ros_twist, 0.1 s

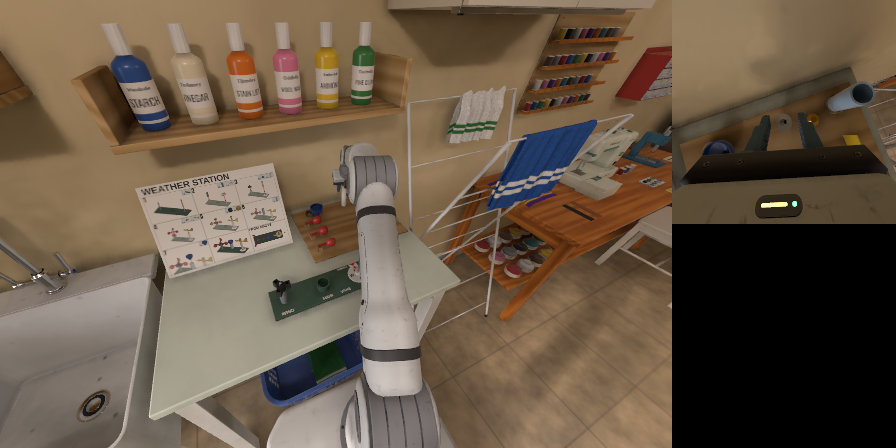R 826 -236 98, 47 -10 -88, -21 -98 0, 39. Base. Camera 3 120 660, 71 -27 -65, -36 -93 0

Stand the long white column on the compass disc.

twist: {linear: {x: 0.012, y: -0.006, z: -0.023}, angular: {x: 0.00, y: 0.00, z: 0.00}}
gripper: {position: 0.039}
cmd_vel: {linear: {x: 0.000, y: 0.000}, angular: {z: 0.00}}
